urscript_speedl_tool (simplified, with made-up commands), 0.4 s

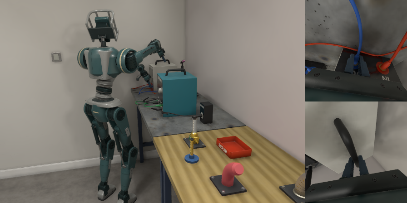R 105 315 2303, 42 82 38, -20 -33 92, 16. L -38 556 2226, 41 91 10, -22 -1 97, 13. Base. Camera 1487, -1 30 95, 100 3 0

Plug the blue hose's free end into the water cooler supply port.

right: speedl(in_tool([-0.021, 0.011, -0.016, 0.00, 0.00, 0.00]), a=5)
right: rq_move(255)
left: speedl(in_tool([0.033, 0.000, -0.020, 0.00, 0.07, 0.01]), a=5)
left: rq_move(254)
set_base([0.001, -0.001, -0.005])
